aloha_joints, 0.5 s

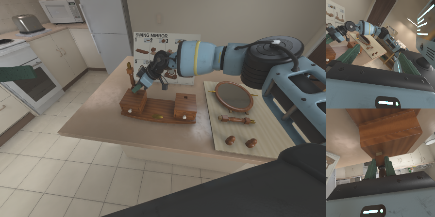R joints 124 19 -113 70 -47 35 144, 659 -3 108, 28 65 -70, -92 39 0, 23. L joints 67 45 1 134 -63 64 14, 347 152 375, 14 -99 -7, -92 -16 37, 110. Torso joints 437. Base. Camera 175 -20 448, 67 -17 -72, -25 -97 0
[1.162, 0.792, 0.023, 2.337, -1.102, 1.114, 0.252, 1.00, 2.168, 0.338, -1.974, 1.221, -0.829, 0.616, 2.510, 0.21, 0.437, 0.000, 0.000, 0.000]

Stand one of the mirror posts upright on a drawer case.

[1.162, 0.792, 0.023, 2.336, -1.102, 1.114, 0.252, 1.00, 2.150, 0.337, -1.974, 1.217, -0.831, 0.604, 2.500, 0.10, 0.437, 0.000, 0.000, 0.000]
